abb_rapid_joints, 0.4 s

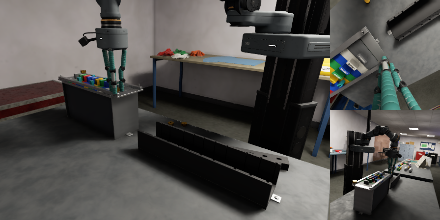R joints 7 -8 67 50 -21 74 119, 717 -18 208, 0 0 -100, -65 76 0, 24. Torso joints 884. Base. Camera 820 714 408, -34 -87 -36, -93 36 2
MoveAbsJ [7.4,-7.7,67.4,49.9,-20.7,74.1,119.3], vmax, fine, tool0;
g_MoveTo 24.1;
Set_torso [884.3];
Set_base [0.0,0.0,0.0];

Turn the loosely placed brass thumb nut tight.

MoveAbsJ [5.2,-4.7,67.3,50.5,-20.6,73.8,162.8], vmax, fine, tool0;
g_MoveTo 30.3;
Set_torso [886.3];
Set_base [0.0,-0.1,0.0];
